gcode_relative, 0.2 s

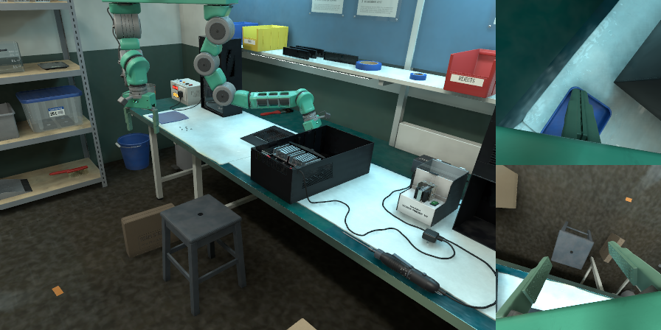R 470 78 969, 0 0 -100, 0 -100 0, 104. L -27 731 777, 9 43 -90, 98 -21 0, 0. Base. Camera 1624 810 1454, -87 -23 -44, -27 96 1

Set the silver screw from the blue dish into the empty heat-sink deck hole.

T2 G91 G1 X-0.3 Y-3.0 Z-0.8
